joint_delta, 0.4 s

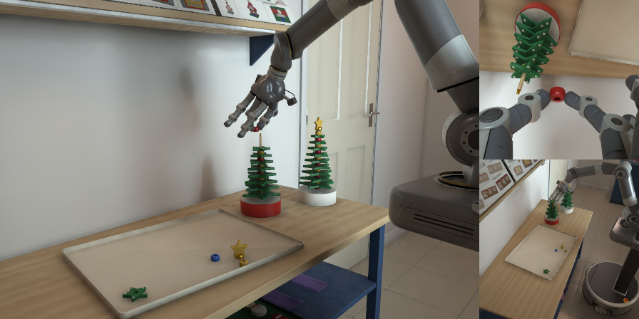R joints -30 20 -31 98 9 44 -120, 714 69 334, 46 7 -88, -16 99 -1, 18, tips 0 -24 176, 30 97 175, 0 17 178, -30 105 172. Torso joints 732. Base. Camera -318 916 482, 78 -59 -20, -60 -80 -1

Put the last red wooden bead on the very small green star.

R592556514404531561415485t500504499i500505498m500494498r500507496 B500500500
